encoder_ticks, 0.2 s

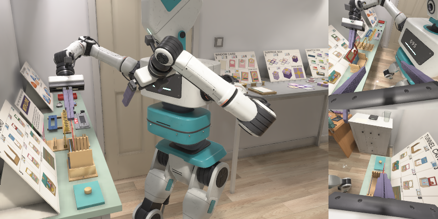R joints -43 120 50 113 -50 45 -28, 480 -151 217, 31 61 -73, 89 -45 0, 1. L joints 87 50 -51 104 -43 92 -25, 339 94 320, -29 -70 -65, -96 19 22, 128. Torso joints 326. Base. Camera 986 794 579, -70 -65 -31, -68 73 1
1563,3412,2622,3334,1475,2562,1733,1,3035,2612,1467,3236,1555,3091,1762,128,326,0,0,2048

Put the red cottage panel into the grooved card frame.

1557,3411,2617,3338,1470,2553,1731,0,3035,2612,1467,3236,1555,3091,1762,128,326,0,0,2048
